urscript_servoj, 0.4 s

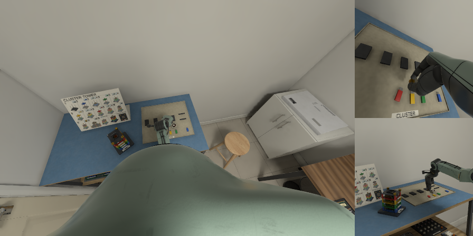R joints -2 -1 99 -18 -65 30, 575 -19 62, 0 0 -100, 91 -42 0, 3, tips 20 40 148, 22 71 150, 8 53 77, -14 50 69. Torso joints 826. Base. Camera 97 -14 941, 52 -11 -85, -20 -98 0
servoj([-0.0425, -0.0133, 1.7205, -0.3123, -1.1369, 0.5281])
rq_move(249)
set_thumb([0.020, 0.040, 0.148])
set_index([0.022, 0.071, 0.150])
set_middle([0.008, 0.053, 0.077])
set_ring([-0.014, 0.050, 0.069])
set_torso([0.826])
set_base([0.000, 0.000, 0.0000])

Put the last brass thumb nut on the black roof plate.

servoj([-0.0872, -0.0282, 1.8200, -0.1387, -1.1563, 0.2322])
rq_move(255)
set_thumb([0.021, 0.053, 0.145])
set_index([0.023, 0.059, 0.147])
set_middle([0.008, 0.053, 0.076])
set_base([0.000, 0.000, 0.0007])
